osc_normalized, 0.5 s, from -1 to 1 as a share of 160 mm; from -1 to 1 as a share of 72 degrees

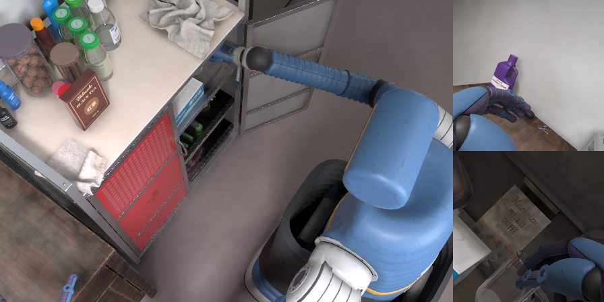R 777 -282 686, 53 8 -85, 84 13 53, 1, tips 20 61 141, 25 78 145, 6 75 145, -9 29 61. L 509 586 1169, 78 -53 -34, -57 -82 -3, 116, tips 15 27 139, 23 -111 142, 6 -111 142, -11 -111 137. Camera 150 465 2085, 24 -33 -91, -81 -59 0

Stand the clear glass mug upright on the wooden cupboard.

[-0.050, 0.017, 0.000, -0.001, 0.002, -0.049, 1.00, -0.007, -0.004, 0.001, 0.000, 0.000, 0.000, 0.000, 0.000, 0.000, 0.000, 0.000, 0.000, 0.000, 0.000, 0.000, 0.000, 0.000, 0.000, -1.00, 0.000, 0.000, 0.000, 0.000, 0.000, 0.000, 0.000, 0.000, 0.000, 0.000, 0.000, 0.000]
